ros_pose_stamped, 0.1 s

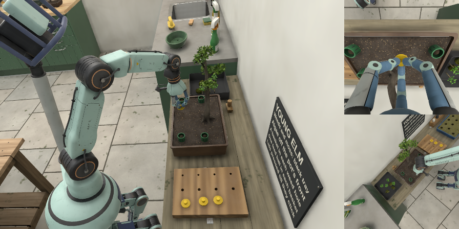R 490 96 166, 7 -6 -100, 87 49 3, 7, tips 0 -12 146, 10 5 146, -10 5 147. Base. Camera 118 -694 911, 28 68 -68, 87 -47 -12
pose: {position: {x: 0.4900, y: 0.0959, z: 0.1665}, orientation: {x: 0.506, y: 0.861, z: -0.009, w: 0.043}}
gripper: {position: 0.0073}
thumb: {thumb_x: 0.0000, thumb_y: -0.0125, thumb_z: 0.1461}
index: {index_x: 0.0096, index_y: 0.0051, index_z: 0.1457}
middle: {middle_x: -0.0103, middle_y: 0.0054, middle_z: 0.1466}
base: {forward: 0.0000, left: 0.0000, turn_left: 0.000}

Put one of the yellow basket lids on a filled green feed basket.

pose: {position: {x: 0.5431, y: 0.1321, z: 0.1675}, orientation: {x: 0.506, y: 0.860, z: -0.007, w: 0.062}}
gripper: {position: 0.0000}
thumb: {thumb_x: 0.0000, thumb_y: 0.0025, thumb_z: 0.1381}
index: {index_x: -0.0082, index_y: -0.0055, index_z: 0.1331}
middle: {middle_x: 0.0096, middle_y: -0.0073, middle_z: 0.1327}
base: {forward: 0.0000, left: 0.0002, turn_left: 0.000}
